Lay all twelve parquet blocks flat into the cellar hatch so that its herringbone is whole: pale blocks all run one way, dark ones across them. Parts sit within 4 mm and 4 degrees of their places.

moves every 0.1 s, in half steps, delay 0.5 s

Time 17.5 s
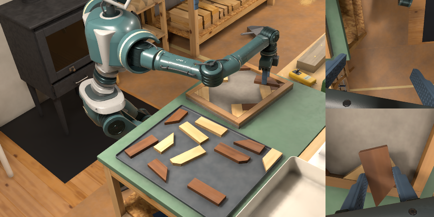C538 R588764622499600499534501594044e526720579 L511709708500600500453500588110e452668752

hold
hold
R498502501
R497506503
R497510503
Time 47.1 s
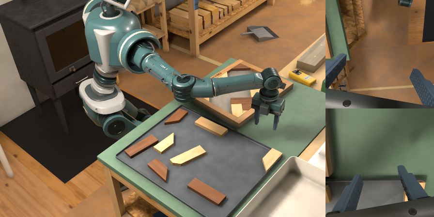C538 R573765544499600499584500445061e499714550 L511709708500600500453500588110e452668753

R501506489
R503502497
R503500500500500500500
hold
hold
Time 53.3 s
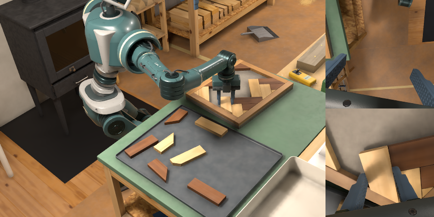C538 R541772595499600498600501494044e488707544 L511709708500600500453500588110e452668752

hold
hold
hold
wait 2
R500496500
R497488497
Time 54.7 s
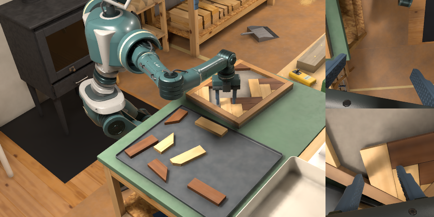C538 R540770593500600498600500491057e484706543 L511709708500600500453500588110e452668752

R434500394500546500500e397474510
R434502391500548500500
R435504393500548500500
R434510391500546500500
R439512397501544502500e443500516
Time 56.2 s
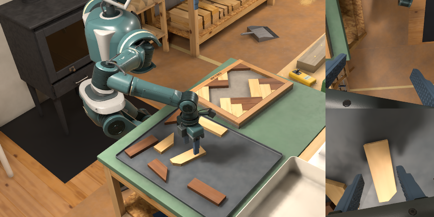C538 R500769528499600500549500413057e431692546 L511709708500600500453500588110e452668752

R503518500
R503526500498500501500
R501528502
R501524502
R500518500
R502510499
R500504500499500498483
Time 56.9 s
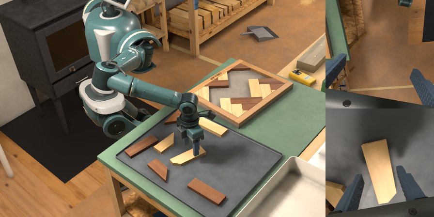C538 R500772528499600499549500413057e432693545 L511709708500600500453500588110e452668752

hold
R498500501500500500500
R500500500
hold
hold
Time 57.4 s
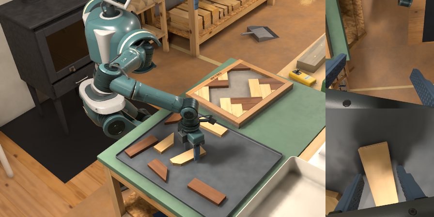C538 R501776528499600499549499413057e433694544 L511709708500600500453500588110e452668752

R500490500500500500494
R500476500
R501458504500504500500
R506446513500508500500e494486508
R518446537500520500500
R531452563501534502500
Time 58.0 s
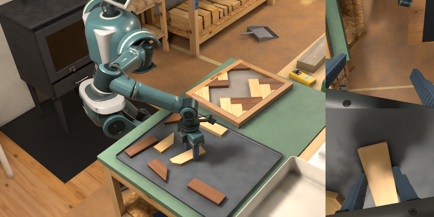C538 R501776528499600498549499413044e433694545 L511709708500600500453500588110e452668752

R545468593501550502500
R557482614501562502500e556474493
R561492626501570502500e571482489
R561498628500572500500e584488488
R561500628500572500500
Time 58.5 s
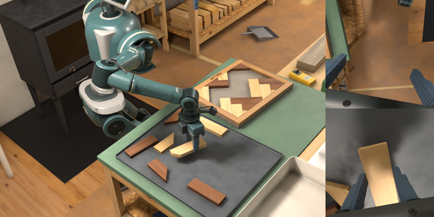C538 R503765533499600498540499408044e433689546 L511709708500600500453500588110e452668752

R563498627500572500500
R561498626500572500500
R563498627502572499500
R563500627502572499500e632570506
R561498626502570499500
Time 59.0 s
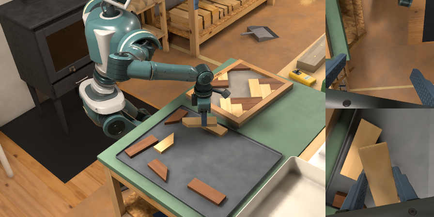C538 R516761560498600499490499401044e448684545 L511709708500600500453500588110e452668752

R556500612500564500500
R547500599501556502500
R547504596503554500500e605654569
R554512611502560499500e607626599
R556518619499564498500e599574608
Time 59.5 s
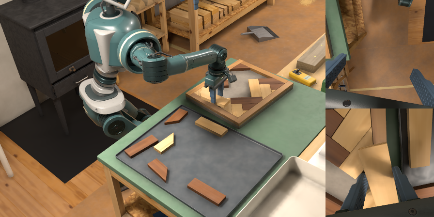C538 R533761594499600500433499426044e479691545 L511709708500600500453500588110e452668752

R550522609497558500500e577532594
R537522583499544498500
R522520552502528499500
R512516527502514499500
hold
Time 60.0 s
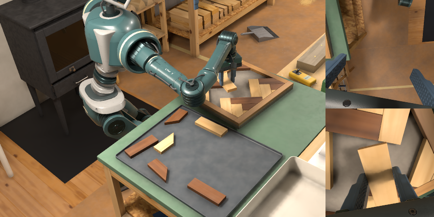C538 R548764625499600501403499477044e514731565 L511709708500600500453500588110e452668752

R501502502
hold
hold
hold
R497504500
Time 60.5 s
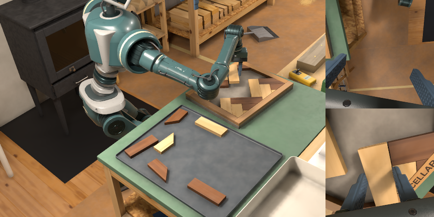C538 R555768640500600501400500506044e522734576 L511709708500600500453500588110e452668752

R497508500
R500510500
R500510500
R500510500
R498510501
R498510501
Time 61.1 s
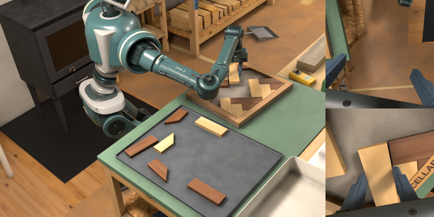C538 R555769640500600501400500506044e522734576 L511709708500600500453500588110e452668753

R497510503
R497508503
hold
R498502501
hold
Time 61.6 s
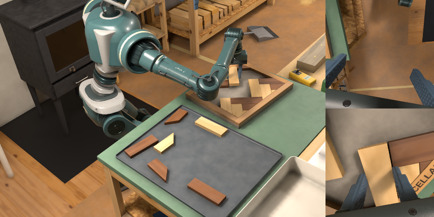C538 R555772640500600501400500506044e521735576 L511709708500600500453500588110e452668753

hold
R500500500498500501513
hold
hold
hold
hold
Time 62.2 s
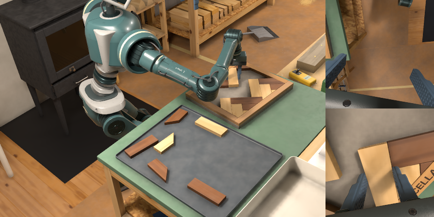C538 R555773641500600501400500506044e521735576 L511709708500600500453500588110e452668752

hold
R500494500
R499486496
R493478482502498499500
R488472460500494500500
R482472427500488500500
R473476398501484502500
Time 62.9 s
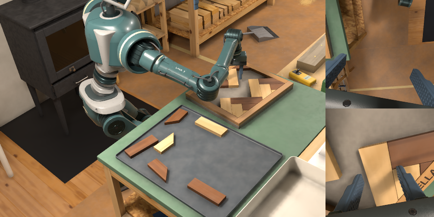C538 R555773641499600500400499506057e521735576 L511709708500600500453500588110e452668752

R466484376501480502500
R462492365500478500500
R463498360500478500500
R463500360500478500500e378382439
R464500359498478501500
